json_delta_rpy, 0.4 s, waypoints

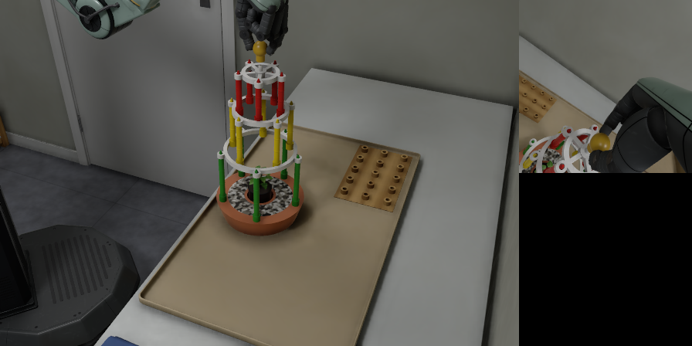R 543 -557 441, -3 2 -100, 64 -77 -3, 13, tips 20 32 149, 21 76 150, 8 54 76, -13 51 67. Base. Camera 113 -1494 907, 33 72 -60, 91 -41 0

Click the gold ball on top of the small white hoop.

{"arm": {"position": {"x": 0.7, "y": -0.8, "z": -3.8}, "rotation": {"roll": 0.0, "pitch": -0.4, "yaw": 0.0}, "grip": 0.00, "thumb": {"thumb_x": 1.9, "thumb_y": 16.0, "thumb_z": -4.0}, "index": {"index_x": 1.8, "index_y": -13.4, "index_z": -3.8}, "middle": {"middle_x": 0.0, "middle_y": 0.0, "middle_z": -0.1}, "ring": {"ring_x": 0.0, "ring_y": -0.8, "ring_z": 0.6}}}
